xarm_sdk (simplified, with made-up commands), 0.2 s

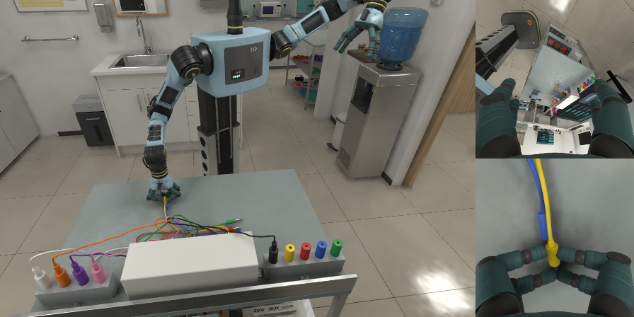R 199 -457 -7, 0 0 -100, -50 -87 0, 6, tips 19 -14 106, 19 9 102, -19 9 106, -19 -4 106. L 452 228 505, -1 -41 -91, 100 -3 0, 112, tips 19 66 131, 19 -66 131, -19 -66 131, -19 66 131. Base. Camera 991 -684 734, -66 49 -57, 60 80 -1
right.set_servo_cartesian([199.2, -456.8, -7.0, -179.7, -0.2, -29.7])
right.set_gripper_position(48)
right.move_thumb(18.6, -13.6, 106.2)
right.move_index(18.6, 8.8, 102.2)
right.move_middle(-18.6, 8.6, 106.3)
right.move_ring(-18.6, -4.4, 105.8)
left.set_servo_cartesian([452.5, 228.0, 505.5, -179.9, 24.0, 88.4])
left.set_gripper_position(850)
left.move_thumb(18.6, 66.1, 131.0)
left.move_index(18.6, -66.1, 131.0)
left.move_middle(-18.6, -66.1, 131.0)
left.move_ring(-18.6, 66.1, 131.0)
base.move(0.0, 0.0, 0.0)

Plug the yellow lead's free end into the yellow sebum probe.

right.set_servo_cartesian([174.3, -443.0, -8.7, -179.8, 0.2, -29.8])
right.set_gripper_position(0)
right.move_thumb(18.6, 0.2, 93.9)
right.move_index(18.6, -6.2, 93.1)
right.move_middle(-18.6, -11.0, 86.1)
right.move_ring(-18.6, 14.7, 85.5)
left.set_servo_cartesian([452.1, 227.3, 505.8, -180.0, 23.9, 88.3])
